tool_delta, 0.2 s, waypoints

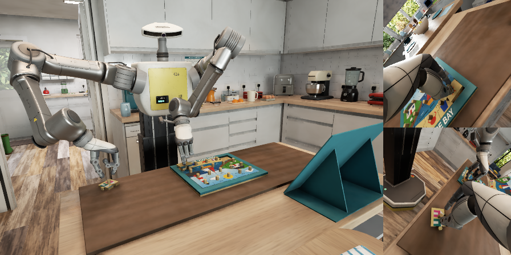R -314 347 758, 1 100 1, 81 -1 59, 11, tips 15 31 135, 16 70 136, 7 47 80, -11 44 71. L -41 353 866, 8 100 0, -16 2 99, 1, tips 16 -38 134, 18 -61 136, 7 -48 73, -11 -45 65. Base. Camera 412, -1 24 97, 100 3 0

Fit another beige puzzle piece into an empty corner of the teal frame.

R500500500500500500501t500500500i500500500m500500500r500500500 L500500500500500500499t500495499i501505499m500500500r500500500 B500500500
